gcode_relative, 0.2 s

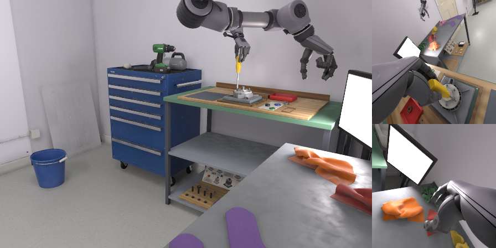R 380 -400 1120, 0 0 -100, 98 -17 0, 53, tips 15 13 124, 24 81 125, 5 81 126, -11 40 66, -27 38 59. L 398 447 1107, -5 -2 -100, -19 98 -1, 21, tips 14 -25 124, 22 -61 126, 5 -61 124, -12 -43 55, -28 -40 51. Base. Camera -215 -1330 1243, 15 95 -29, 99 -16 1

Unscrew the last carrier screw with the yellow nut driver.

T1 G91 G1 X0.0 Y0.0 Z0.0 A0.0 B0.0 C0.0 S52.9
T2 G91 G1 X0.6 Y0.1 Z0.1 A0.1 B-0.4 C24.8 S6.0
